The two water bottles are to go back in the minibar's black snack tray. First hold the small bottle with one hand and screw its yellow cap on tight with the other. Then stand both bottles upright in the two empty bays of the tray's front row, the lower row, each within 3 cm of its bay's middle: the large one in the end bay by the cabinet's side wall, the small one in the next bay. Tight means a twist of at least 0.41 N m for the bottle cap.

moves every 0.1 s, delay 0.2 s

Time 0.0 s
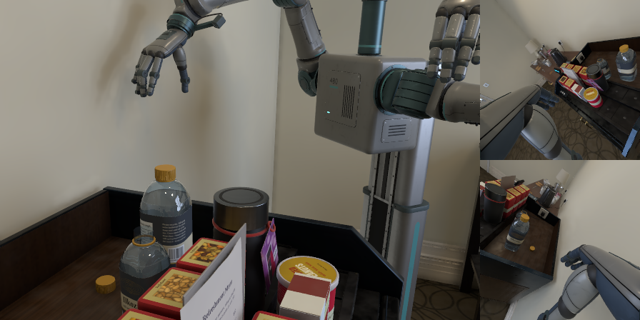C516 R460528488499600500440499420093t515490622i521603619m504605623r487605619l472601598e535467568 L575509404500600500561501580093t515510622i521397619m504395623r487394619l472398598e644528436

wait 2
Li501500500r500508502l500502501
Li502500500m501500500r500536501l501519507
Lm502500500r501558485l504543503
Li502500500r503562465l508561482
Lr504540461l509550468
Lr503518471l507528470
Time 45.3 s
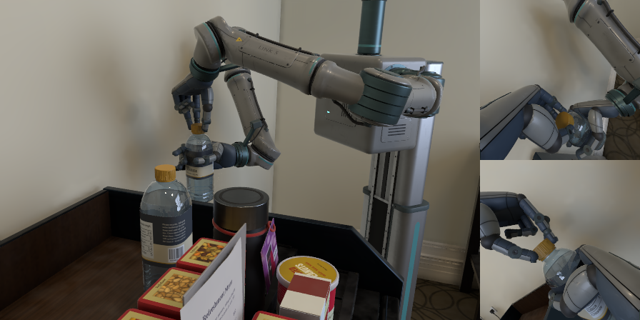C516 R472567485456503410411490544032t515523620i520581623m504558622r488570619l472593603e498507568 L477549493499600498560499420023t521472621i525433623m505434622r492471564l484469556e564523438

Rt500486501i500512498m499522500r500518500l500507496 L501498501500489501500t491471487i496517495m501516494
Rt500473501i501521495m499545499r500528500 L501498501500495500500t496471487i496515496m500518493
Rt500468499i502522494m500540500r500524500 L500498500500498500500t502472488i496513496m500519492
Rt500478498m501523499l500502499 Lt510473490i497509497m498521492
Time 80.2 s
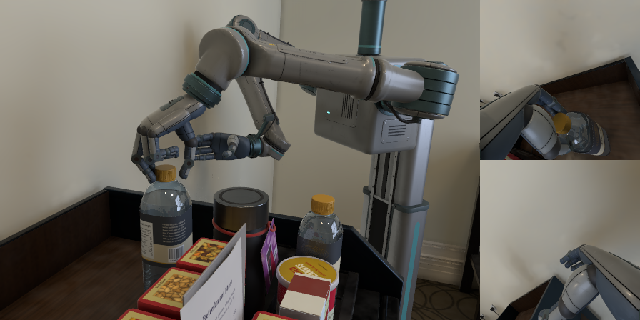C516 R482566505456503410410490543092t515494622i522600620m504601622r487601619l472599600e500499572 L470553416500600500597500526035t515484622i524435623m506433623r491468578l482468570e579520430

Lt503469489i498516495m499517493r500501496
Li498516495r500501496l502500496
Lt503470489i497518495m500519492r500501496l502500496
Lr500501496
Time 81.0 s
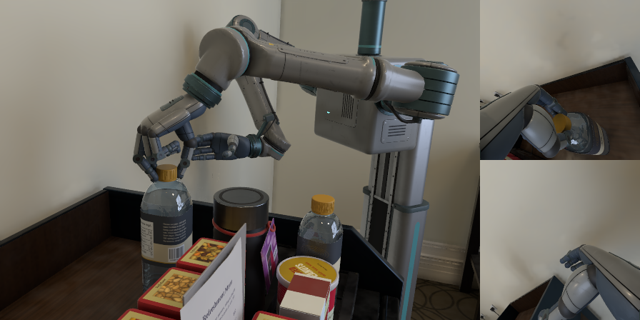C516 R482566505456503410410490543092t515494622i522600620m504601622r487601619l472599600e500499572 L470553417500600500597500526025t515477621i524438623m507436623r492471570l484470560e579520430

Lt503469488i497516495m498518492r500500496
Lr500500496l500499498
hold
Lr500500497
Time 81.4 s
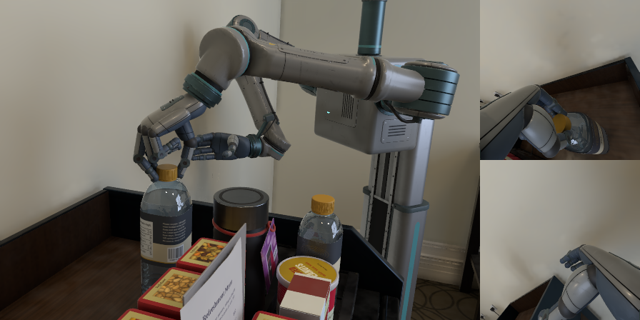C516 R482566505456503410410490543092t515494622i522600620m504601622r487601619l472599600e500499572 L470553417499600500597501526024t515477621i524439623m505436623r492471566l483469557e579520430

hold
hold
L502497500
L504492499
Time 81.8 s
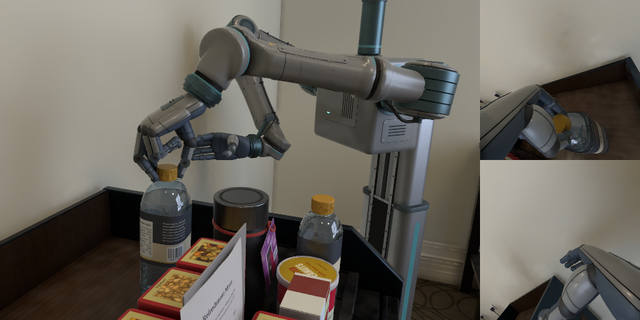C516 R482566505457503410410490543092t515494622i522600620m504601622r487601619l472599600e500499572 L470553417499600500597501526024t515477621i524439623m505436623r492472564l483469556e579520430

L507485499
L509476500
L514465502
L519457502
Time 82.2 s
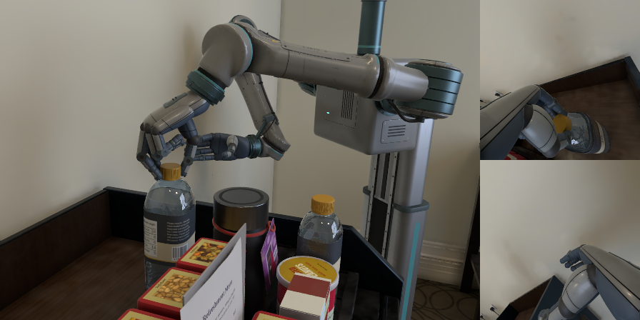C516 R481567504457504410410490543092t515494622i522600620m504601622r487601619l472599600e500499572 L472549416500600500597500526025t516477622i524439622m505436623r492472564l483469556e581518430

L527458503500501500500
L535463505500502500500e526496494
L543474506500502500500
L547484507500502499500
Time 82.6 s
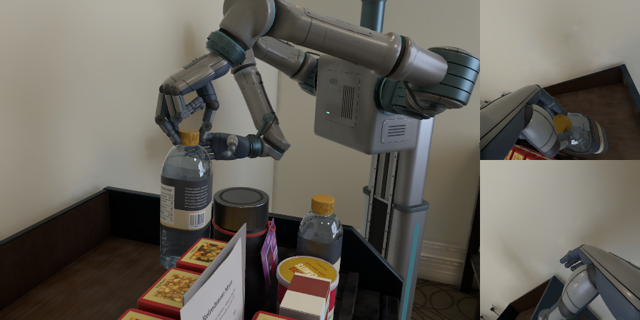C516 R481567505457504410410490543092t515494622i522600620m504601622r487601619l472599600e500499572 L483534417499600500597501525024t516477622i524439622m505436623r492472564l483469556e590514428

L549491508500502499500
L550495508
L551498507501502499500
L551499506
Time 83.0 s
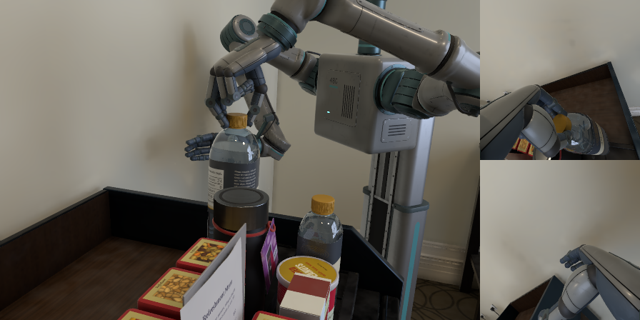C516 R481567505457504410410490543092t515494622i522600620m504601622r487601619l472599600e500499572 L507531420499600499598501522024t516477622i524439622m505436623r492472564l483469556e608517426

L548499502
L546499498
L540498495
L535498493500501500500
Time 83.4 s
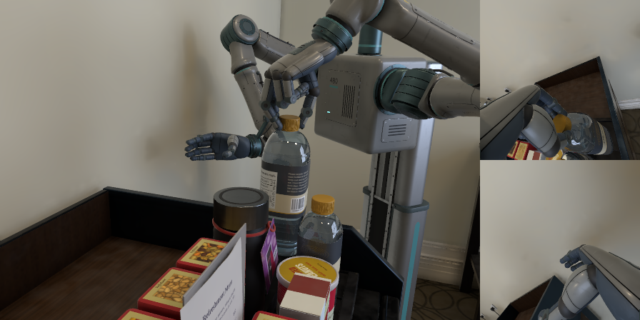C516 R482566505457504410410490543092t515494622i522600620m504601622r487601619l472599600e500499572 L525532420500600500598500521024t516477622i524439622m505436623r492472564l483469556e626524428

L528503494
L523509495
L514516497
L506520499
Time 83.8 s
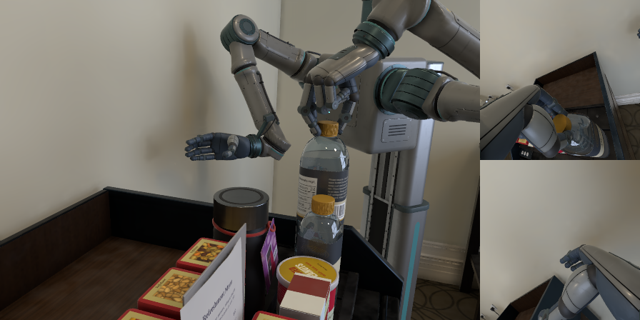C516 R482566505457504410410490543092t515494622i522600620m504601622r487601619l472599600e500499572 L538535417499600500598501520024t516477622i524439622m505436623r492472564l483469556e636530431

L502519501
L500514501
L500506501t502468487m500518491
hold
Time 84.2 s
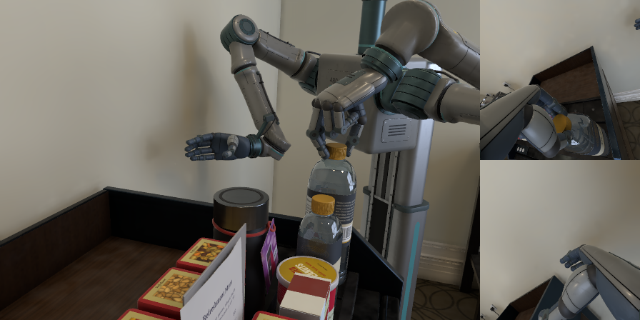C516 R482566504456504410410490543092t515494622i522600620m504601622r487601619l472599600e500499572 L539544416500600500598500520024t516477622i524439622m505436623r492472564l483469556e640533433

hold
hold
hold
hold
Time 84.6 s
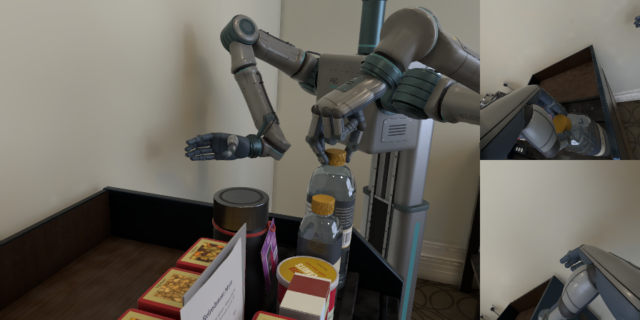C516 R482566505456504410410490543092t515494622i522600620m504601622r487601619l472599600e500499572 L539544417500600500598500520024t515477622i524439622m506436623r492472564l483469556e641533434

hold
hold
L500495502
hold
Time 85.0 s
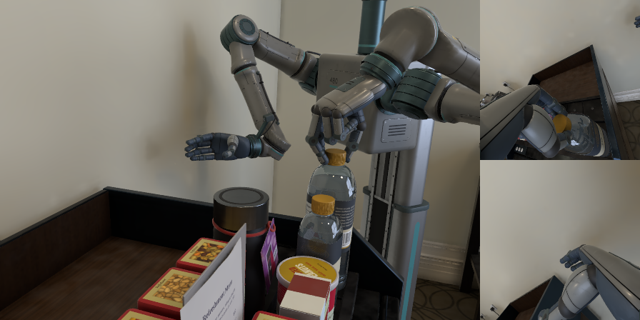C516 R482566505457504410410490543092t515494622i522600620m504601622r487601619l472599600e500499572 L539544417500600500598500520024t515477622i524439622m506436623r492472564l483469556e641533434

hold
hold
hold
hold
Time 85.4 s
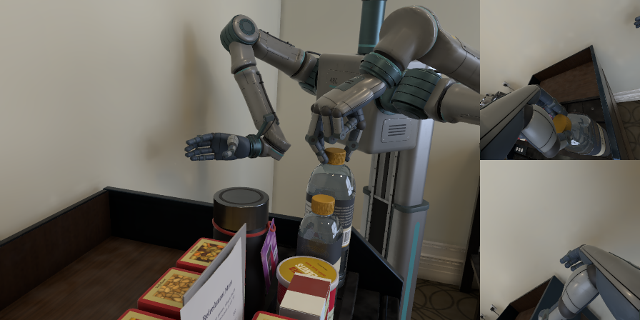C516 R482566505457504410410490543092t515494622i522600620m504601622r487601619l472599600e500499572 L539544417500600500598500520024t515477622i524439622m506436623r492472564l483469556e640533434

hold
hold
hold
hold
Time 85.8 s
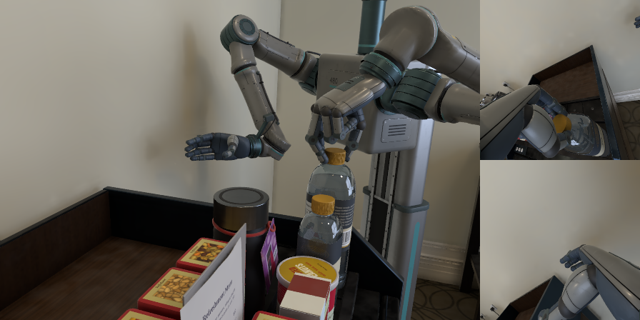C516 R482566505456504410410490543092t515494622i522600620m504601622r487601619l472599600e500499572 L539544417500600500598500520024t515477622i524439622m506436623r492472564l483469556e640533434

hold
hold
hold
hold
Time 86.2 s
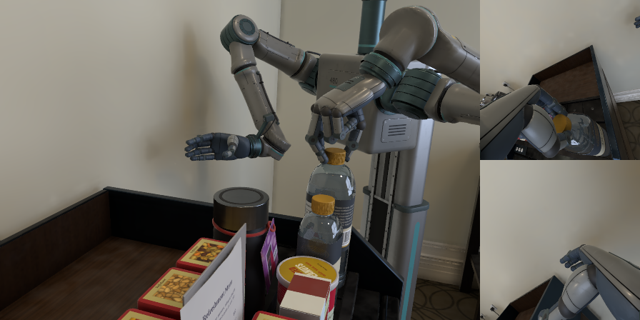C516 R482566505456504410410490543092t515494622i522600620m504601622r487601619l472599600e500499572 L539544417500600500598500520024t515477622i524439622m506436623r492472564l483469556e640533434

hold
hold
hold
hold
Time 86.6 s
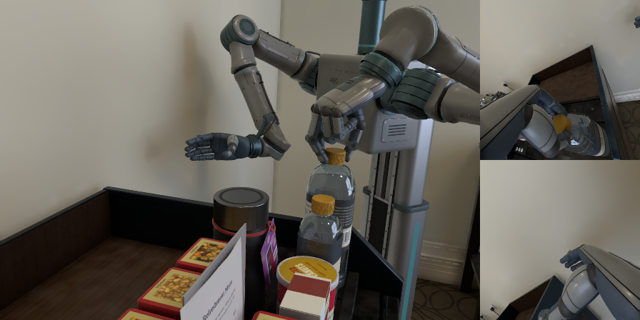C516 R482566505456504410410490543092t515494622i522600620m504601622r487601619l472599600e500499572 L539544417500600500598500520024t515477622i524439622m506436623r492472564l483469556e640533434

hold
L499497502
L498498502
L497500502
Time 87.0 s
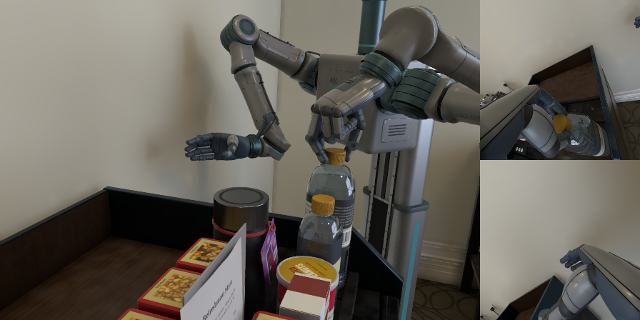C516 R482566505456504410410490543092t515494622i522600620m504601622r487601619l472599600e500499572 L539544417500600500598500520024t515477622i524439622m506436623r492472564l483469556e640533434

L497500501
L498501501
L500501501
L501501502
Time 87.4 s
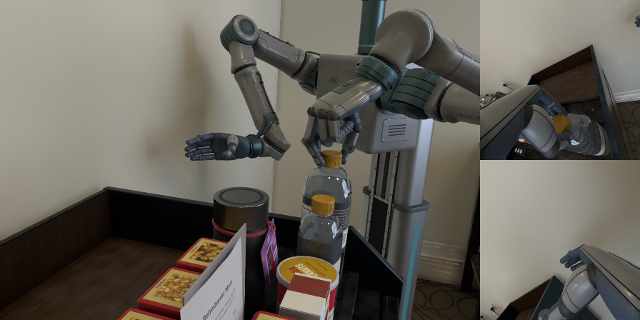C516 R482566505456504410410490543092t515494622i522600620m504601622r487601619l472599600e500499572 L537546417500600500598500520024t515477622i524439622m506436623r492472564l483469556e640533433

L501501501
L500497500
L500496500
hold
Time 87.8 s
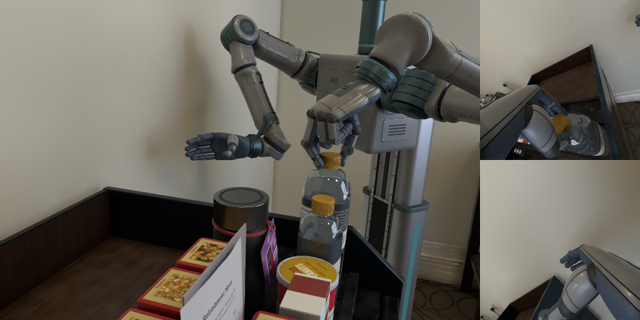C516 R482566505456503410410490543092t515494622i522600620m504601622r487601619l472599600e500499572 L537546417500600500598500520024t515477621i524439622m506436623r492472564l483469556e640533433

hold
L501497501
hold
hold
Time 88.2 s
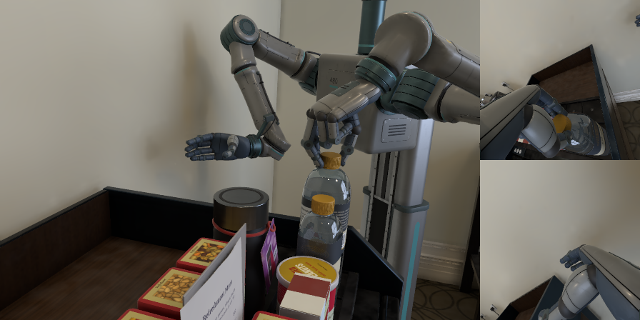C516 R482566505457504410410490543092t515494622i522600620m504601622r487601619l472599600e500499572 L537546417500600500598500520024t515477622i524439622m506436623r492472564l483469556e640533433

hold
hold
hold
hold
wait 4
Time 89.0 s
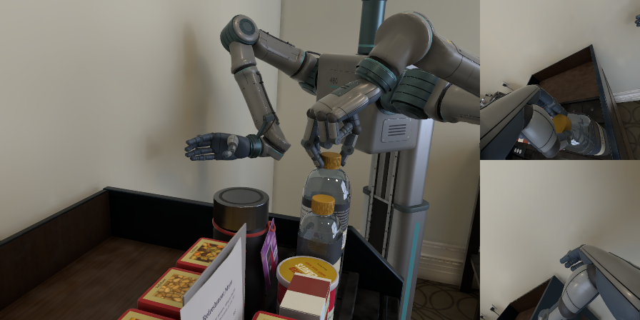C516 R482566505456504410410490543092t515494622i522600620m504601622r487601619l472599600e500499572 L537546417500600500598500520024t515477622i524439622m506436623r492472564l483469556e640533433

hold
hold
hold
hold
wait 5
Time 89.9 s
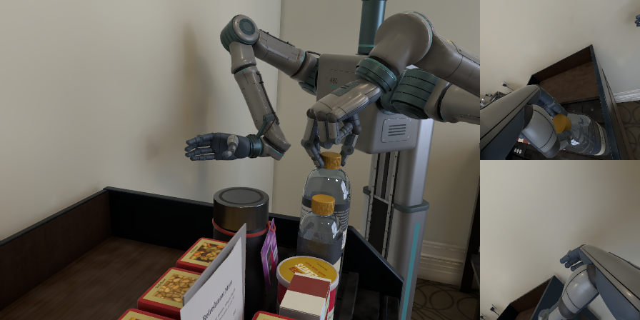C516 R482566505456504410410490543092t515494622i522600620m504601622r487601619l472599600e500499572 L537546417500600500598500520024t515477622i524439622m506436623r492472564l483469556e640533433

hold
hold
hold
hold
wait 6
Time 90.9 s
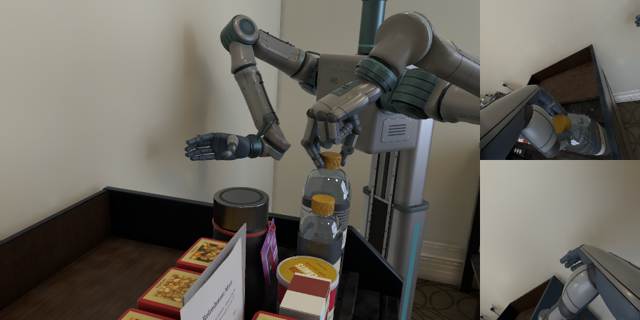C516 R482566505456504410410490543092t515494622i522600620m504601622r487601619l472599600e500499572 L537546417500600500598500520024t515477622i524439622m506436623r492472564l483469556e640533433

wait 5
Li497516495m499519490
L500500501t502471490i497514496m500517492
Lt501486497i498506499m500508497r500500499
L501500500500499499500t500501500i500499500m501499500r500500499
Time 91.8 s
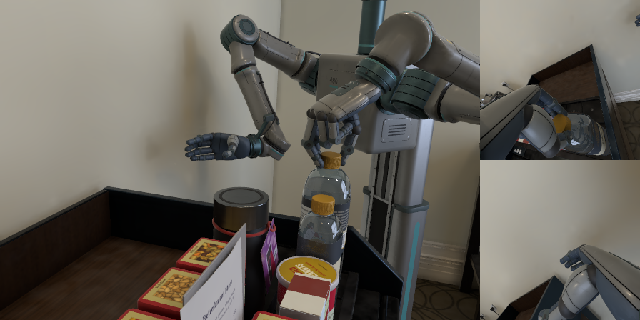C516 R482566505456503410410490543092t515494622i522600620m504601622r487601619l472599600e500499572 L537546417499600500598501520024t515477622i524439622m505436623r492472564l483469556e640533433

Lt500502500i501497500m500497500r499500500
Lt500504499i501493501m500495500r499500500
Lt500510499i500487500m500485499r500500503l500501504
Lt500520500i500474500m500477500r500499506l500500505
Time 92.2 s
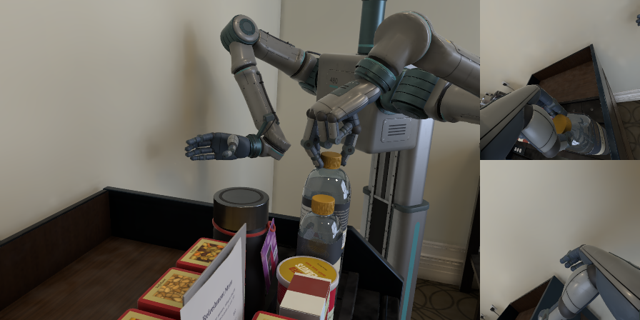C516 R482566505456503410410490543092t515494622i522600620m504601622r487601619l472599600e500499572 L537546417500600500598500521029t515480622i524437623m506434623r492472565l483469556e640533433

L500494500t500514501i499473498m500480500l500500506
L500487500500501500500t500507500i499484498r499497506l500499510
L503477500i499496499r500498505
L508468499r500498504l499499505
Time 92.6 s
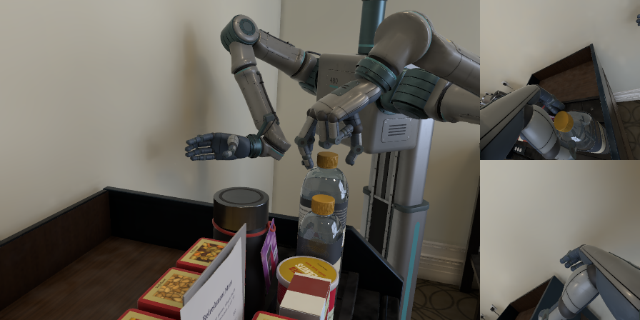C516 R482566505457503410410490543092t515494622i522600620m504601622r487601619l472599600e500499571 L538544417500600500598500521070t515496622i524410623m506412623r492471571l483469561e639532433

L517465499r500500502l500499502
L526468498r500500502l500499502
L527474497l500499502
L521482498
